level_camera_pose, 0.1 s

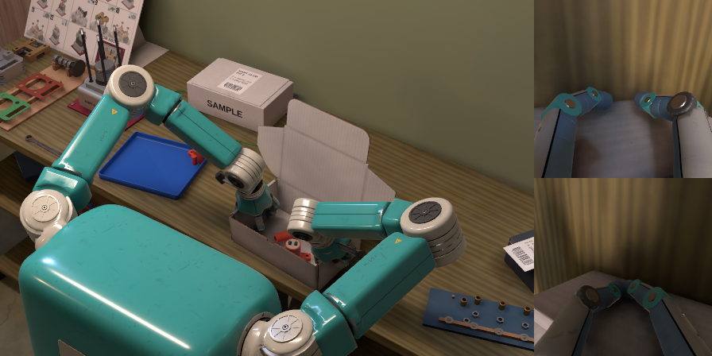R 150 1260 1222, 40 85 34, -90 44 -4, 16, tips 0 -6 125, 6 0 125, 0 23 121, -24 0 122. L -38 1273 1373, 11 94 34, -19 -31 93, 31, tips 0 23 123, 22 0 123, 0 -22 123, -22 0 123. Base. Camera 1296, -1 64 76, 100 1 0
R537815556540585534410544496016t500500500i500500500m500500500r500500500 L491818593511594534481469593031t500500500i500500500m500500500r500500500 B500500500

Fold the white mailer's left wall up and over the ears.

R537817556540585534410544496001t500508496i490500494m500499500 L490820594512593535480467592031i499500500m500500501r500500499
